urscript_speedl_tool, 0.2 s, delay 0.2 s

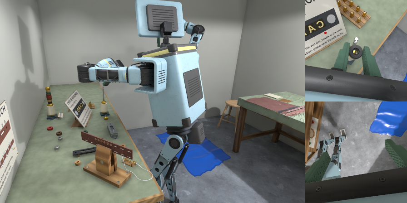R 85 83 1736, 0 100 0, 54 0 84, 110. L -347 360 1430, -56 71 43, 62 1 79, 26. Base. Camera 625, 1 33 94, 100 -2 0

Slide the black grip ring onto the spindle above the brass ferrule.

speedl(in_tool([0.000, 0.000, 0.000, 0.00, 0.00, 0.00]), a=5) # right
rq_move(0) # right
speedl(in_tool([0.036, -0.001, 0.052, 0.00, 0.00, 0.00]), a=5) # left
rq_move(225) # left
set_base([0.000, 0.000, 0.00])
